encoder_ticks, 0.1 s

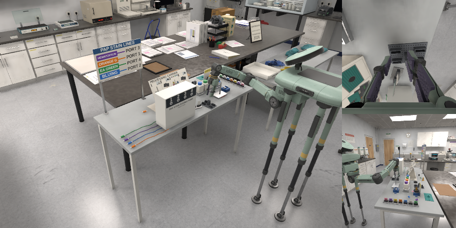R joints 14 95 -66 86 99 -101 -19, 705 304 979, -1 24 -97, -100 -6 0, 36. Torso joints 599. Base. Camera -599 1728 2023, 66 -50 -55, -61 -79 -1
2212,3132,1300,3022,3170,897,1833,36,599,0,0,2048

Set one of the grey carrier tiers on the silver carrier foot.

2183,3123,1294,3045,3166,902,1834,36,599,0,0,2048
